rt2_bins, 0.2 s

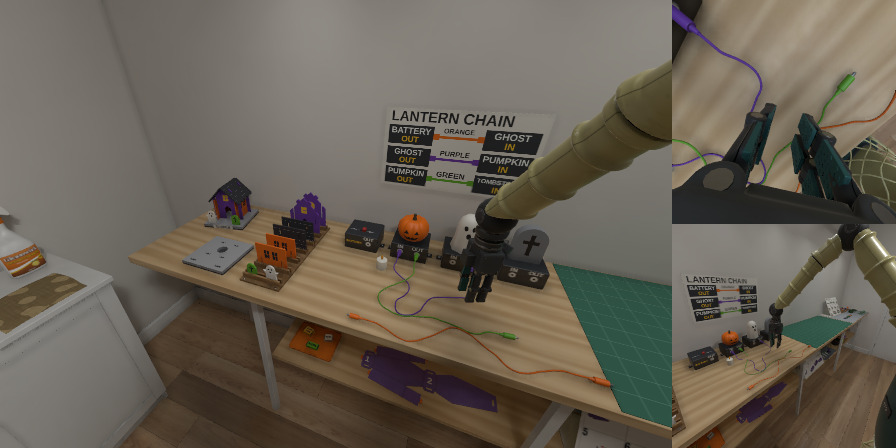R 740 -291 88, 0 0 -100, -99 -15 0, 32. Base. Camera 140 11 613, 86 10 -49, 12 -99 0

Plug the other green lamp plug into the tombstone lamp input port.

0 100 108 122 128 128 86 181 128 128 128
